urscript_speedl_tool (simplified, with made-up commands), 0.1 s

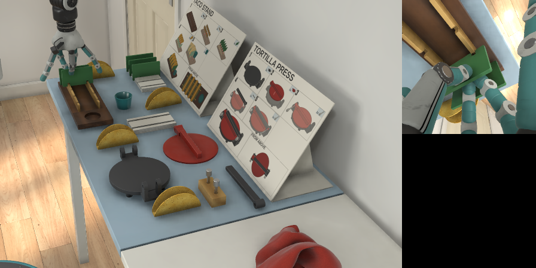R -415 828 1774, -1 100 4, -39 -4 92, 2, tips 0 -7 146, 97 -31 142, 6 8 148, -6 8 147, -91 -30 145. Base. Camera 921, 1 51 86, 100 -3 0

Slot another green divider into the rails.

speedl(in_tool([-0.001, 0.001, 0.030, 0.00, 0.00, 0.00]), a=5)
rq_move(248)
set_thumb([0.000, 0.000, 0.000])
set_index([0.000, 0.000, 0.000])
set_middle([0.000, 0.000, 0.000])
set_ring([0.000, 0.000, 0.000])
set_little([0.000, 0.000, 0.000])
set_base([0.000, 0.000, 0.00])
